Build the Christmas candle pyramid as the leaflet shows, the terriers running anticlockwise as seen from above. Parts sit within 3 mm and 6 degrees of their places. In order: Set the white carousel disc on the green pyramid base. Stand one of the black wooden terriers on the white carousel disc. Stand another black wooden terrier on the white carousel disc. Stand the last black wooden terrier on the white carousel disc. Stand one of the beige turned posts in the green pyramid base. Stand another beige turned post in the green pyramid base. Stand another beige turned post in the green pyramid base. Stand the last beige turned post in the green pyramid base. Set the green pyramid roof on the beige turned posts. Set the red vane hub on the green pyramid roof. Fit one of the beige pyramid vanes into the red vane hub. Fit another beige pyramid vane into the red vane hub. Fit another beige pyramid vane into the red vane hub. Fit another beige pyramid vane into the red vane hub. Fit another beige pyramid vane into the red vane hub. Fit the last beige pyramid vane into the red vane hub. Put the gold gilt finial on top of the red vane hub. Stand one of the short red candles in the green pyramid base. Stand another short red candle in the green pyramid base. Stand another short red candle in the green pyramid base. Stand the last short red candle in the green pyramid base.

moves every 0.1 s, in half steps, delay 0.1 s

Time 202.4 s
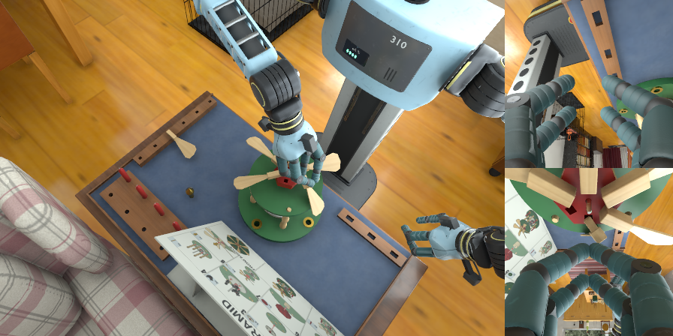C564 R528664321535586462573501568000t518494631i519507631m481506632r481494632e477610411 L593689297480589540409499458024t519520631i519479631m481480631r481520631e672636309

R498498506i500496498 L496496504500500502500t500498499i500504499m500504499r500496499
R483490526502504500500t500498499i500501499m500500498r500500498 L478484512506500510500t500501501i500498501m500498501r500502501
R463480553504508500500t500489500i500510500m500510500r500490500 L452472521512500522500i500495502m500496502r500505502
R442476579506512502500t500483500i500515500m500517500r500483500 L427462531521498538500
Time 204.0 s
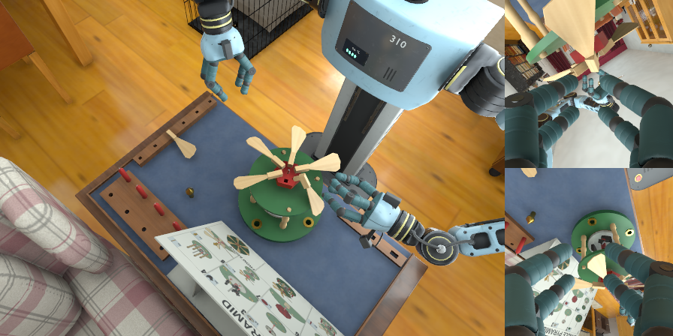C564 R487653372515593467594497534030t518477631i519523631m481523631r481477631e475618465 L543669318420505559449443435020t519518631i519482631m481482631r481518631e656637297

R442488581506514504500
R463492553
R482496524504504502500
R496498506
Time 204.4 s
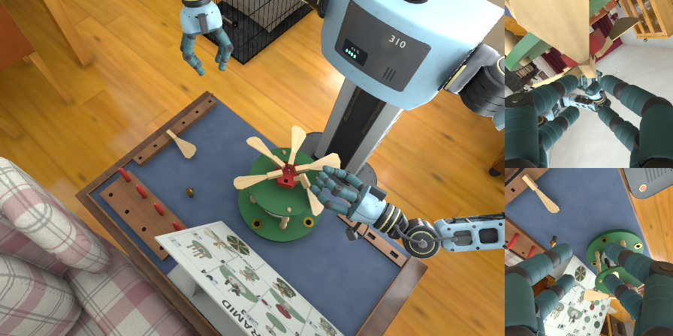C564 R476651387511594469597497525030t518477631i519523631m481523631r481477631e479626475 L538669321419502559451442434020t519518631i519482631m481482631r481518631e652637294

hold
hold
hold
hold
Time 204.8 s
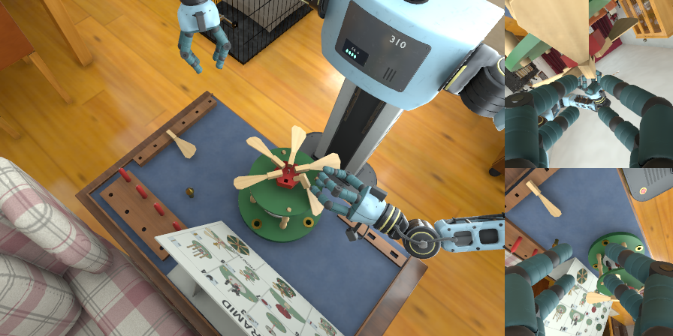C564 R475651387510595470597498525030t518477631i519523631m481523631r481477631e479626475 L538669321419502558451443434020t519518631i519482631m481482631r481518631e652637294

L502500502
R504500498
hold
hold
R502498502
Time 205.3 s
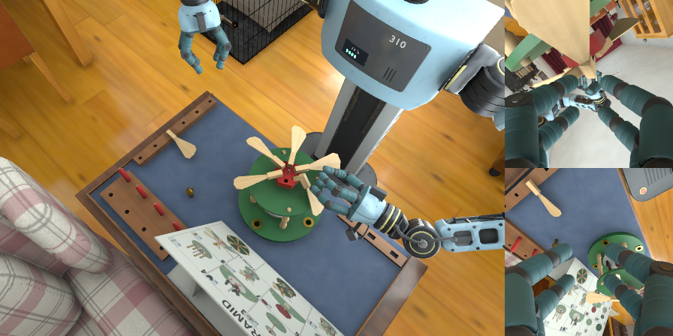C564 R476651387510595470597498525030t518477631i519523631m481523631r481477631e479625475 L538669321419502558451443434020t519518631i519482631m481482631r481518631e652637294

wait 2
L492498508
L482498514500498502500
L478498518
L480500518
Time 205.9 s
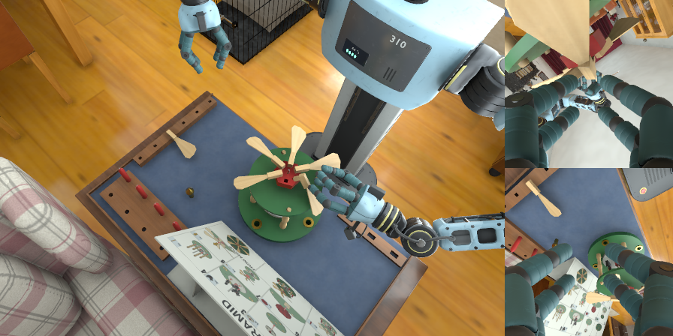C564 R476651387510595470597498525030t518477631i519523631m481523631r481477631e479625475 L537669322419501558452442434020t519518631i519482631m481482631r481518631e651637294

L482500516
L484500514
L490498510
L496498504
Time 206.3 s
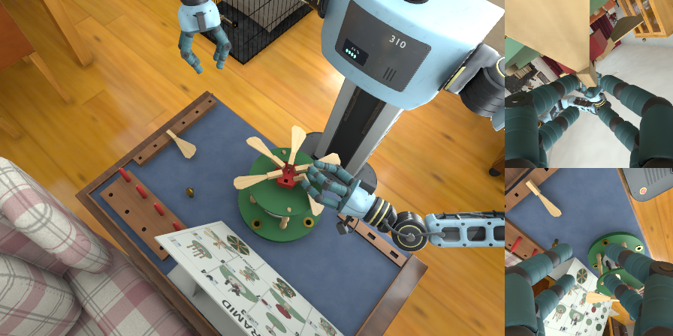C564 R476651387510595470597498525030t518477631i519523631m481523631r481477631e479625475 L533669324418501558452442434020t519518631i519482631m481482631r481518631e648637292

L500498502
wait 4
L502500500
hold
hold
hold
Lt500494500i500505500m500504500r500495500
L502500502
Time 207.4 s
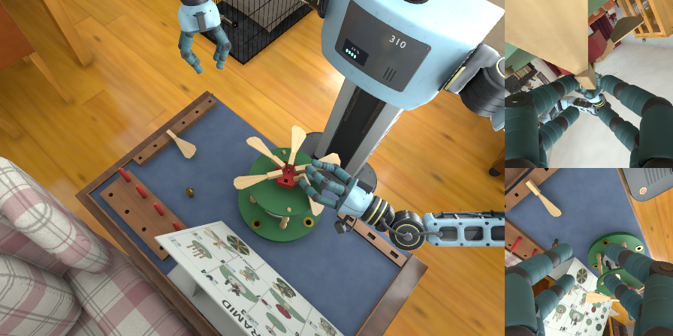C564 R476651387510595470597498525030t518477631i519523631m481523631r481477631e479625475 L532669325418501558452442434020t519518631i519482631m481482631r481518631e647638292

Lt500494500i500505500m500504500r500495500
Lt500494500i500505500m500504500r500495500
Lt500499499i500501500m500504500r500495500
Lt500500499m500504500r500495500
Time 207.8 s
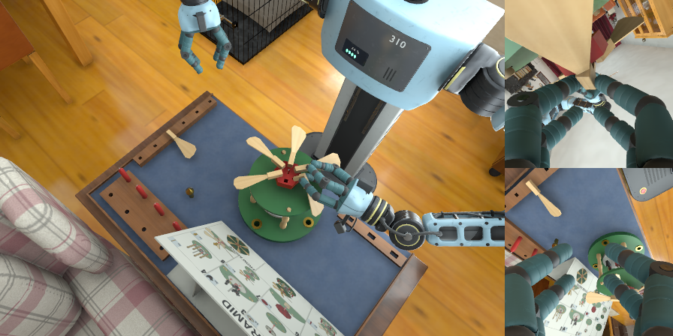C564 R476651387510595470597498525030t518477631i519523631m481523631r481477631e479625475 L532669325418501558452442434010t519512632i519486632m481487631r481512631e647638292

Li500500499m500504500r500495500
Lm500504500r500495500
Lm500504500
Lm500505500
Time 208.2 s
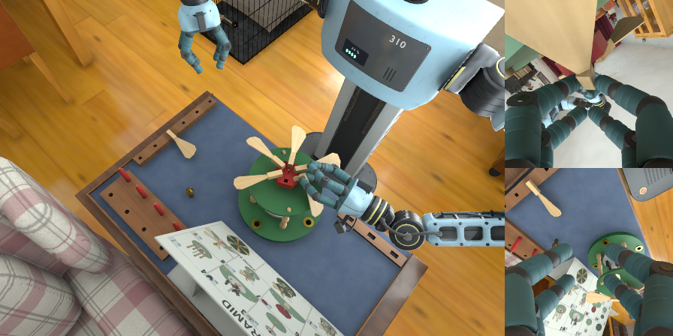C564 R476651387510595470597498525030t518477631i519523631m481523631r481477631e479625475 L532670325418501558452442434011t519513631i519485631m481491631r481507631e647638292

Lt500491496i500514494m500512494r500487493
Lt500482491i500527486m500524484r500474483
Lt500476486i500535477m500533475r500465473
Lt500477487i500533478m500532476r500467474
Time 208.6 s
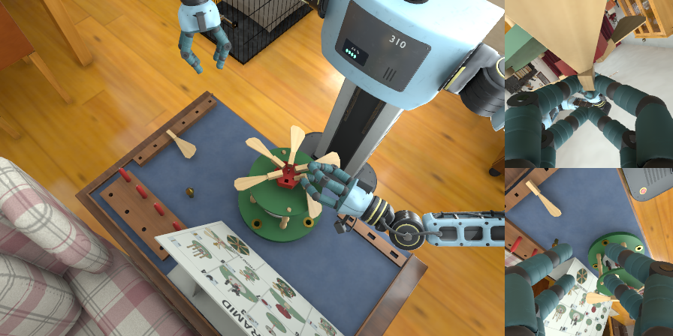C564 R476651387510595470597498525030t518477631i519523631m481523631r481477631e479625475 L532669325418501558452442434006t519511630i519488630m481494630r481505631e647638292

Lt500478488i500533479m500531477r500467475
L502498500
L502486500
L502474502500500498500
L500470502500500492500
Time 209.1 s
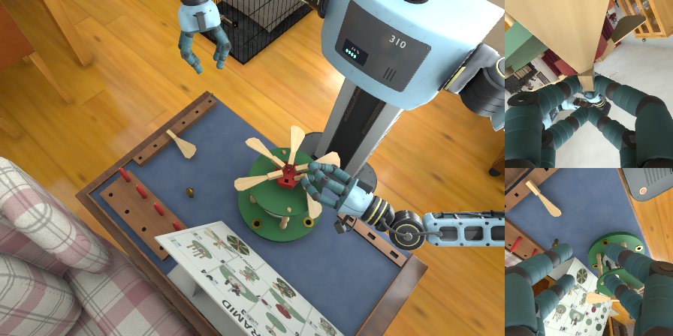C564 R476651387510595470597498525030t518477631i519523631m481523631r481477631e479625475 L532669325418501558452442434005t519510630i519488630m481495630r481504630e647638292

L496472502498500482500
L492478502497502470500
L490480502495502462500
L488482502495502456500
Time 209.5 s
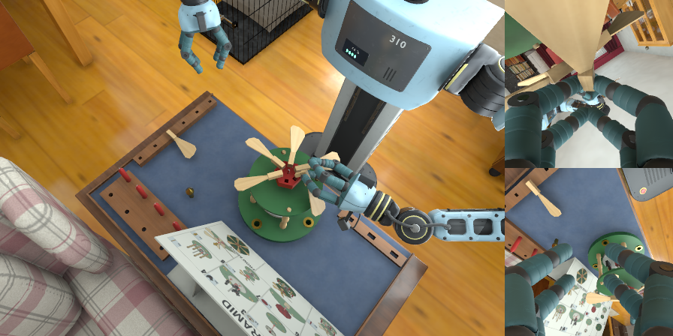C564 R476651387510595470597498525030t518477631i519523631m481523631r481477631e479625475 L531664325419509558447447434005t519510630i519488630m481495630r481504630e648634292

L488484502495500454500e470444495
L486486502495500454500e466442495
L486488502495500454500e460446495
L486490502493500454500e454446497
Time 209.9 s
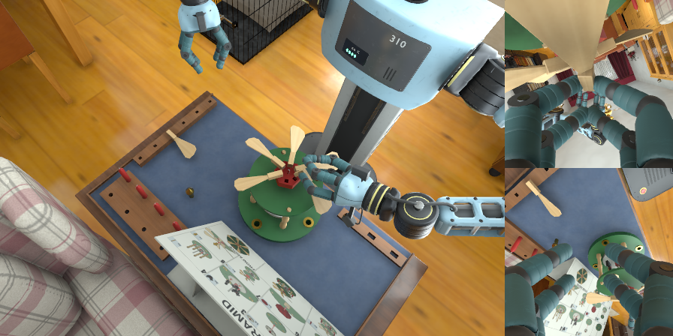C564 R476651387510595470597498525030t518477631i519523631m481523631r481477631e479625475 L529662325425532558434461436005t519510630i519488630m481495630r481504630e644624291

L486492500493500454500e448444499
L486492502493500454500e442448501
L486494502495500454500e436448503
L486498504495500454500
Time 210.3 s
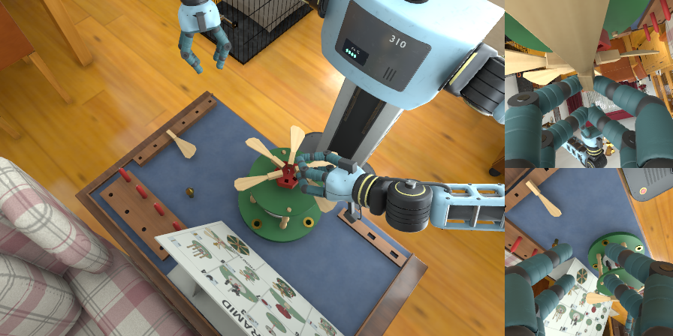C564 R476651387510595470597498525030t518477631i519523631m481523631r481477631e479625475 L526661325438554557425479438005t519510630i519488630m481495630r481504630e635614291

L486500502495500456500
L486502502495500458500
L490504502495500464500
L494508502498500476500
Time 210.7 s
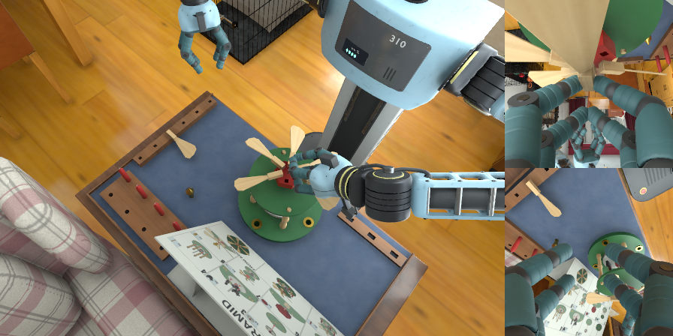C564 R476651387510595470597498525030t518477631i519523631m481523631r481477631e479625475 L524662325455570555421498438005t519510630i519488630m481495630r481504630e623605292

L500510502
hold
hold
hold
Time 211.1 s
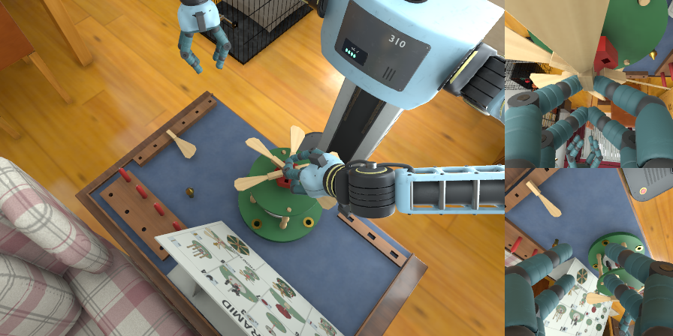C564 R475651387510595470597498525030t518477631i519523631m481523631r481477631e479625475 L523664326463575555422506438005t519510630i519488630m481495630r481504630e618603294

hold
L502504500
L502506500
L504508500
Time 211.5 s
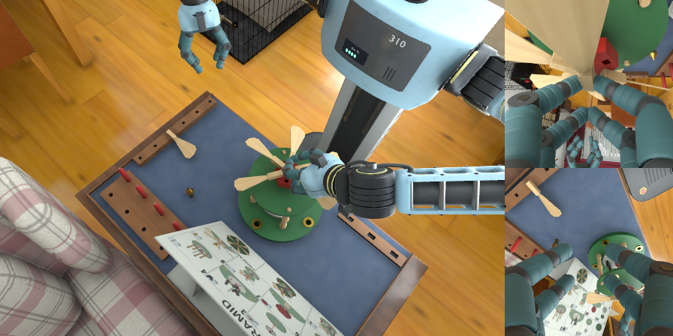C564 R476651387510595470597498525030t518477631i519523631m481523631r481477631e479625475 L523664326463575555422506438005t519510630i519488630m481495630r481504630e618603294

L504510500
L504510502
L502510502
L502512502
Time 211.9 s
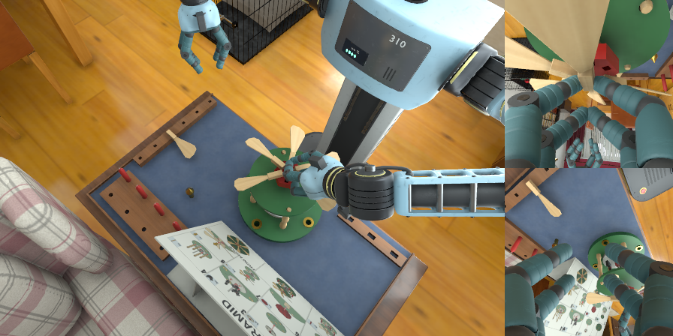C564 R476651387510595470597498525030t518477631i519523631m481523631r481477631e479625475 L523666326463575555422506438005t519510630i519488630m481495630r481504630e618604293

L502516500
L502518500
L502518500
L502512502
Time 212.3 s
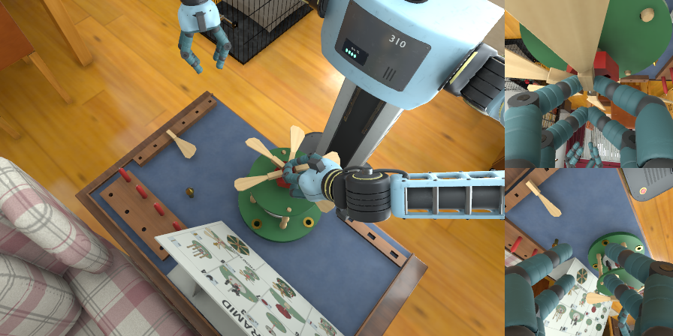C564 R476651387510595470597498525030t518477631i519523631m481523631r481477631e479625475 L523669326463575555422506438005t519510630i519488630m481495630r481504630e617605293

hold
hold
hold
R484520496498496500500t500499500i500501500m500501500r500499500 Lt500484492i500527485m500525484r500474483
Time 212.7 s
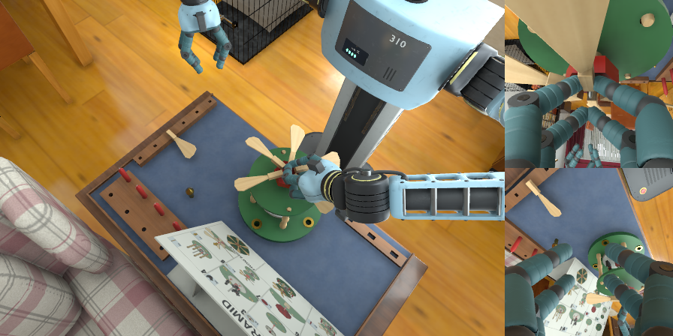C564 R476651387510595470597498525030t518477631i519523631m481523631r481477631e479625475 L523670326463575555422506438005t518510630i519488630m481495630r481504630e617605293

R466544493498490498500 L502500500t500494498i500510496m500509496r500490495
R448572487496480496500 Lt500501500i500499500m500499500r500501500
R440588485492474494500 L502496500t500503500i500497500m500497500r500503500
R436596485490468494500 L506478496t500504500i500497500m500497500r500503500
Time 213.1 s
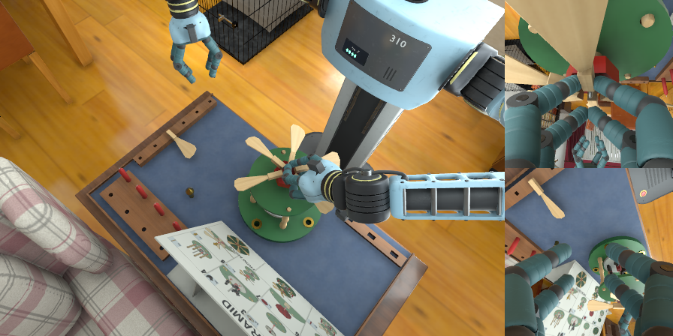C564 R469659386514594470595496532032t518476631i519524631m481524631r481476631e478626475 L523670326463575555422506438009t518511630i519486631m481493631r481506631e617605293

R436600487488466494500 L514458490e522500500
R436600487486464496500e483500470 L542446477498498500500t500501500e554506497
R436600485484464496500 L571450465498494500500i500501500m500495500r500507500e586520496
R436600485484466496500 L601464456498488498500t500501501i500501500m500494500r500508500e616540498
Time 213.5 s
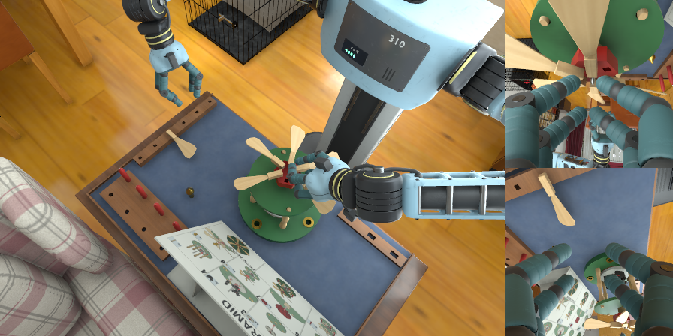C564 R458677383526591467585495552032t518476631i519524631m481524631r481476631e476628471 L527663323462575554422506437014t518514630i519484630m481490631r481508631e621605293

R440600483484468496500 L617480452498486498500e630560503
R444600483486472498500 L625492452498484496500i500499501e634578513
R452598483486476498500 L627498451498482496500
R470588487490484500500 L627500451498480496500
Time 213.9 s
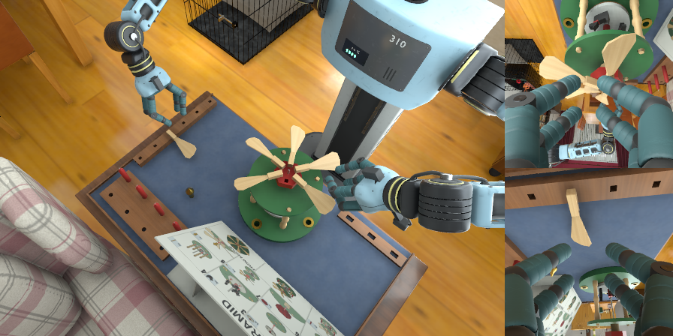C564 R447695380536587465573497568032t518476631i519524631m481524631r481476631e472629461 L547659314458576549428505430015t518515631i519484631m481485631r481516631e644614293

R490572488 L627498453498480496500
R502544494498498502500 L627498453498482496500
R504520496 L627500455498484496500
L615500458498488496500t500501500
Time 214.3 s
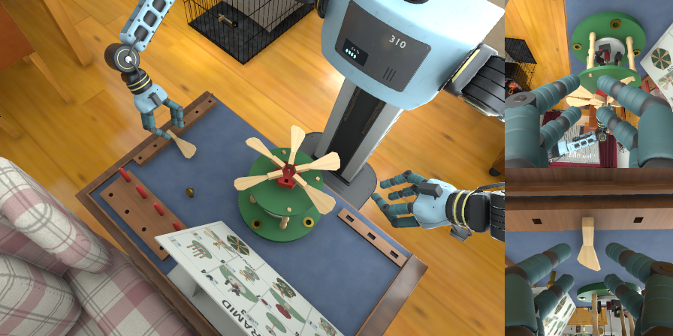C564 R445706378538585464569499572032t518476631i519524631m481524631r481476631e469633454 L569659306453577542438505422016t518516631i519484631m481485631r481516631e665632302

L597502464498490496500e537566549
L562502479
L530502491
hold
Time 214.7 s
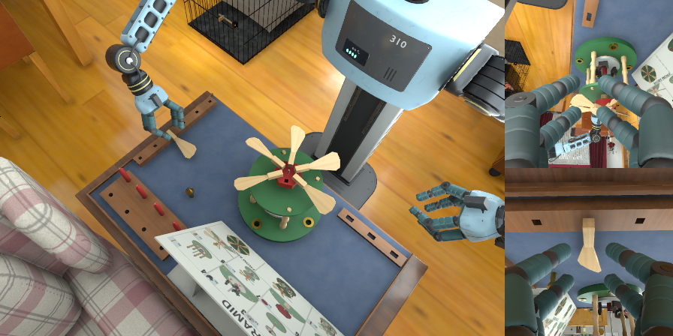C564 R445707377538585464570499572032t518476631i519524631m481524631r481476631e469633453 L584659300451578539443505418016t518516631i519484631m481485631r481516631e673645312

hold
hold
R506512500t500505500i500495500m500494500r500506500
R508526496
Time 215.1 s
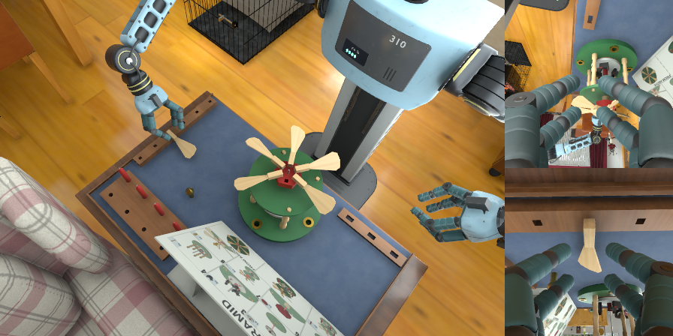C564 R445707377538585464570499572032t518476631i519524631m481524631r481476631e469633453 L584659300452578539442505418016t518516631i519484631m481485631r481516631e673645313

R510532494t500505500i500495500m500494500r500506500
R508528496t500505500i500495500m500494500r500506500
R504516498t500505500i500495500m500494500r500506500
Rt500505500i500495500m500494500r500506500
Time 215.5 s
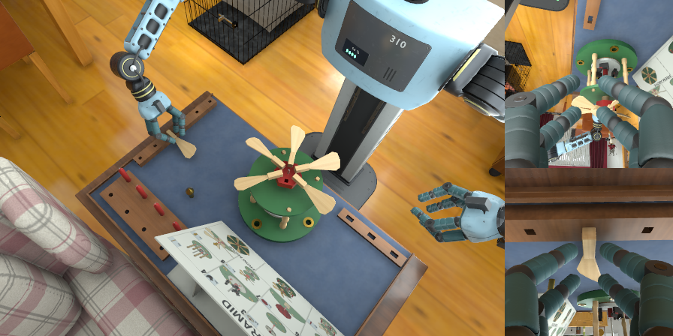C564 R446712376538585464570499572018t518483631i519518631m481517631r481484631e469635452 L584659300452579539442505418016t518516631i519484631m481485631r481516631e673645313

Rt500505500i500495500m500494500r500506500
R502500502t500505500i500495500m500494500r500506500
Rt500505500i500495500m500494500r500506500
Rt500499500i500501500m500494500r500506500
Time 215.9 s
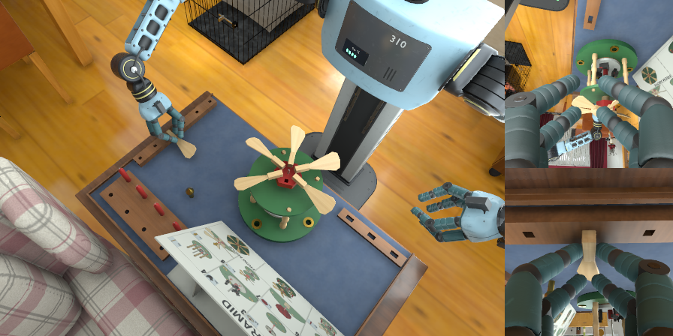C564 R446712376538585464570499572009t518488631i519513631m481510631r481491631e468635451 L584659300452579539442505418016t518516631i519484631m481485631r481516631e673645313

R502500502t500505498i500492497m500493497r500507497
Rt500515493i500478489m500481489r500519489
Rt500523487i500467479m500470478r500530478
hold
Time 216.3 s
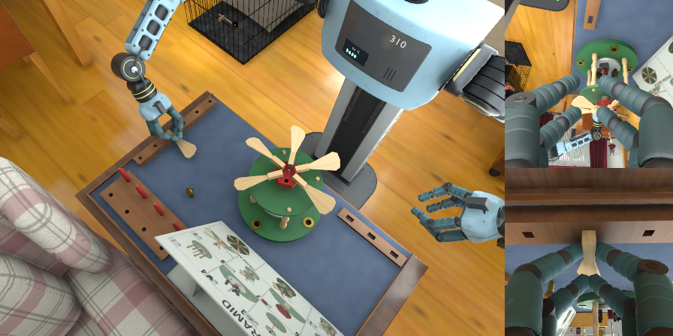C564 R446713376538585464570499572006t518489631i519512631m481505630r481495630e468635452 L584659300452579539442505418016t518516631i519484631m481485631r481516631e673645313

Rt500515493i500476487m500479487r500521487
Rt500510496i500483492m500486492r500514492
hold
hold
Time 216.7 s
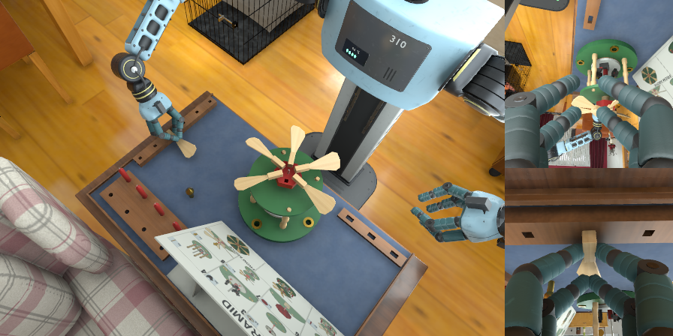C564 R446713376538585464570499572006t518489631i519512631m481505630r481495630e468635452 L584659300452579539442505418016t518516631i519484631m481485631r481516631e673645313

R500494502
R500488502
R502480502
R502470500
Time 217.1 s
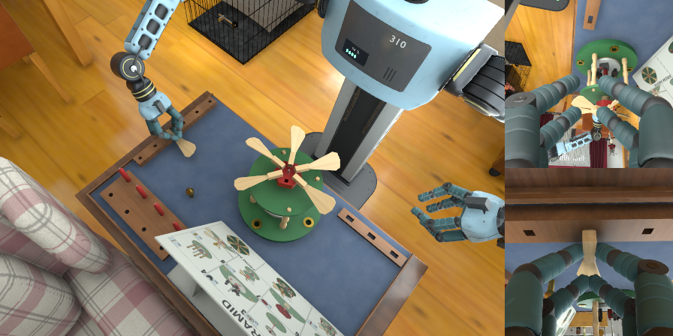C564 R446712376538585464570499572006t518489631i519512631m481506630r481495630e469635452 L584659300452579539442505418016t518516631i519484631m481485631r481516631e673645313

R506454498500502500500
R514438492500506500500
R534424475500512500500e508470524
R551414461500520500500e508468524
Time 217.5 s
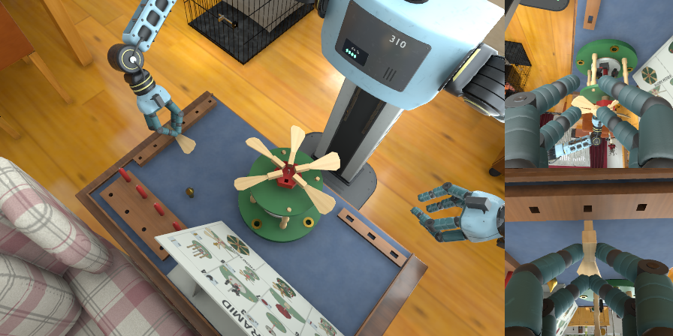C564 R447703375537586463571500570006t518489631i519512631m481506630r481495630e469632454 L584659300452579539442505418016t518516631i519484631m481485631r481516631e673645313

R567410449502526500500t500512495i500480491m500484491r500516491e508466520
R573412445502532500500t500514493i500477488m500481488r500520488
R573412443500534500500t500517492i500473485m500477486r500523486
R573414445500536498500t500519490i500470482m500475483r500526483
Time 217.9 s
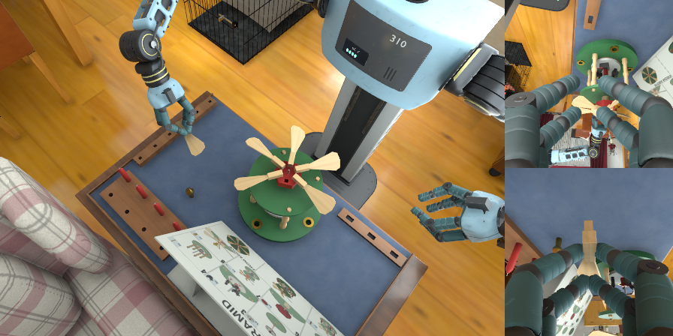C564 R458688366529586459582500557006t518490630i519512631m481505630r481495630e471627458 L584659300452579539442505418016t518516631i519484631m481485631r481516631e673645313

R573412445500538498500t500521489i500467479m500472480r500529480
R575414443500540498500t501523487i500465476m500469477r500531476
R577416440500542498500e501452472
R581424438500542498500t500520489i500468479m500472480r500528480e503442460
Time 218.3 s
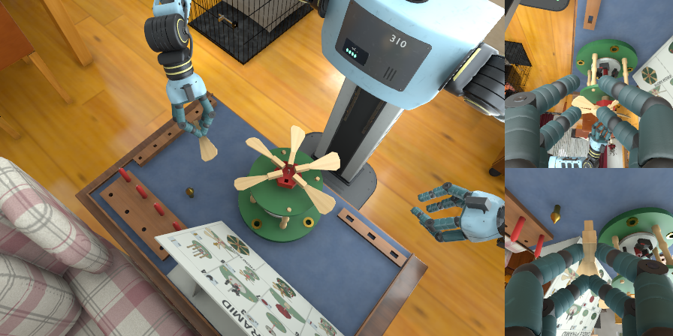C564 R471672356519586453593500537005t519490630i519511631m481505630r481495630e471621458 L584659300452579539442505418016t518516631i519484631m481485631r481516631e673645313

R587434434500542498500t500521489i500466478m500471479r500529479e505434444
R591448430500542498500t500522487i500465476m500469477r500531477e509430430
R595462426498540498500e514430414
R597476424498540498500e524428402
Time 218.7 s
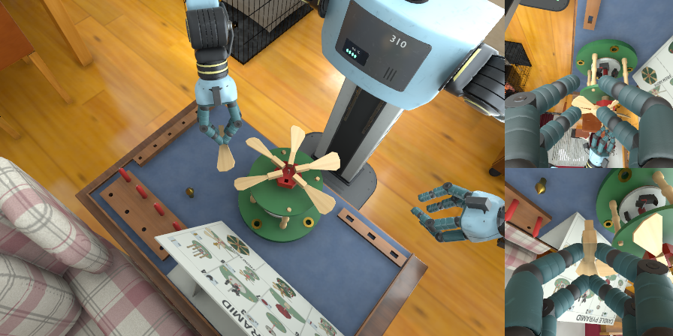C564 R486661344506587451599499512005t519490630i519512631m481505630r481495630e472610448 L584659300452579539442505418016t518516631i519484631m481485631r481516631e673645312

R598488422498538500500
R598494422500536498500
R598498422500532498500
R597504424500530498500
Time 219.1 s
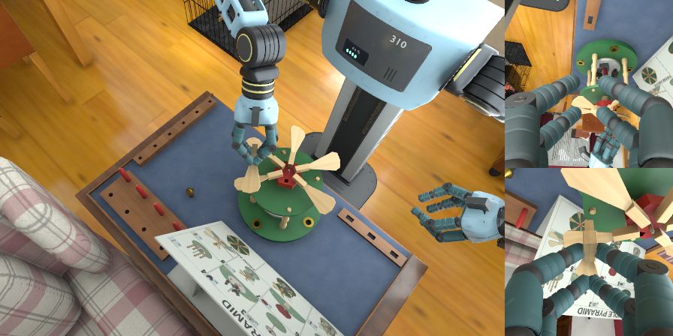C564 R503659329495587450599499489005t519490630i519512631m481505630r481495630e478597430 L585660300452579539442505418016t518516631i519484631m481485631r481516631e673645313

R583514434498524498500
R563526451498518500500e550484419
R535526473e531494451
R514522490
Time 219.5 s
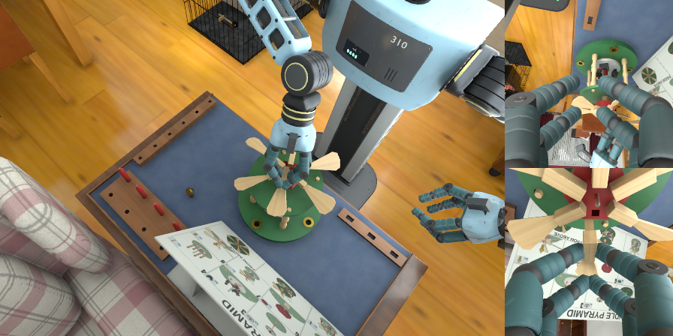C564 R517662318488587452597499475005t519490630i519512631m481505630r481495630e488592411 L585660299452578539442505418016t518516631i519484631m481485631r481516631e673645313

Rt500519490i500467479m500472480r500528480
Rt500514494i500475486m500480488r500520488
Rt500509497i500482491m500486493r500514493
hold
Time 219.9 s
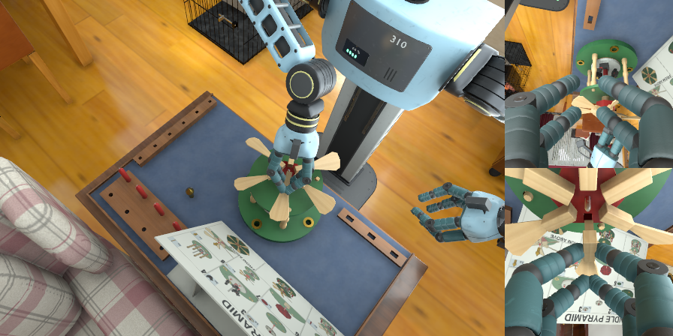C564 R518664317488587451597499474006t519490630i519512631m481505630r481495630e490592408 L584659300452579539442505418016t518516631i519484631m481485631r481516631e673645313

hold
hold
hold
R498500504
R498500504
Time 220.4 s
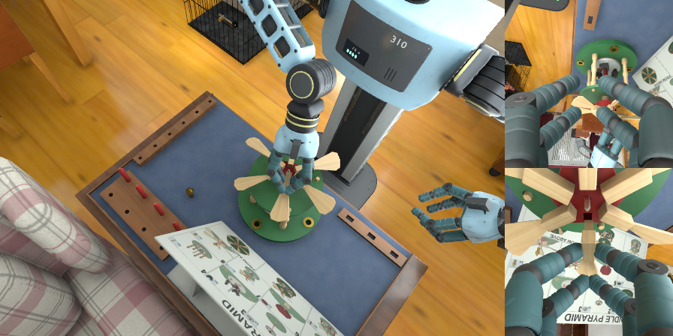C564 R518664317488587451597499474006t519489631i519511631m481506630r481495630e490592408 L585660300452578539442505418016t518516631i519484631m481485631r481516631e673645313

hold
R498498504
hold
R500498504
hold
R500500504498500502500
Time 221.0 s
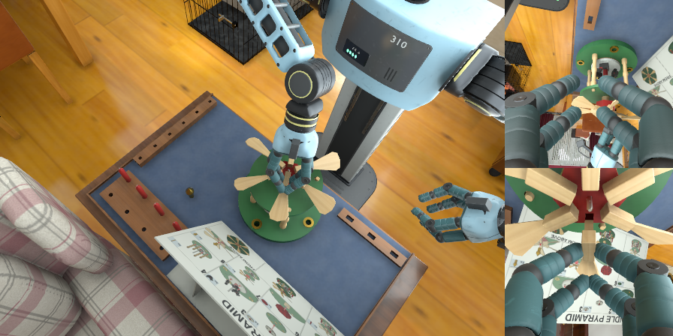C564 R517664317488587451597499474006t519489631i519511631m481506630r481495630e490592408 L585660300452578539442505418016t518516631i519484631m481485631r481516631e673645313

R502502504492502506500
R502504504490502508500
R502504504
R500504504498500502500
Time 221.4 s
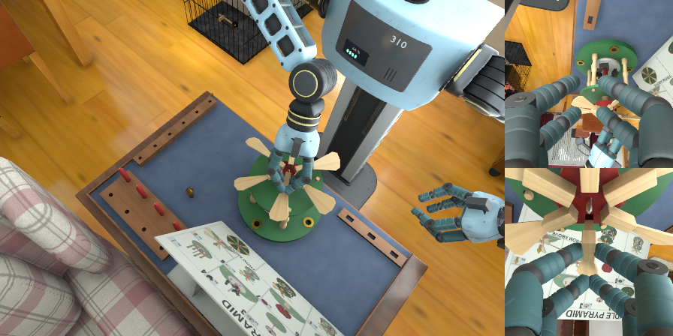C564 R518665317485584448596501474006t519489631i519511631m481506630r481495630e491590408 L585660300452578539442505418016t518516631i519484631m481485631r481516631e673645313

hold
R498504502
R500506504
R500510504t500511495i501482492
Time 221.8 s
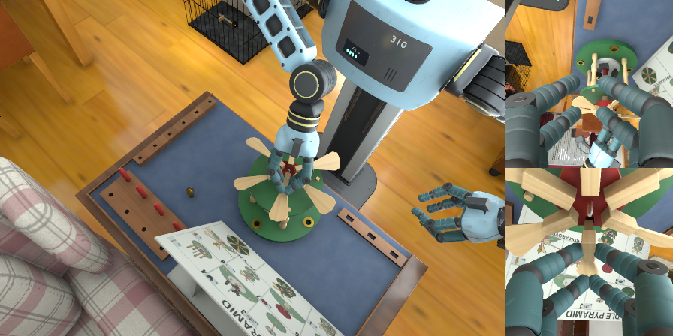C564 R517666317485584448596501474006t519489631i519511631m481506630r481495630e491590408 L585660300452578539442505418016t518516631i519484631m481485631r481516631e673645313

R502514504i501482492
R500518504i501482491
R500520504i501482491
R500516504i501482491
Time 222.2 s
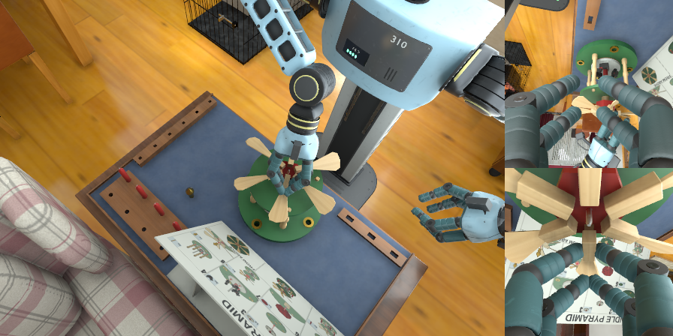C564 R518668318484584448596501474006t519489631i519512631m481506630r481495630e491591407 L585660300452578539442505418016t518516631i519484631m481485631r481516631e673645313

Ri501482491
Ri501482491
Ri501482491
Ri501482491
Ri502482491
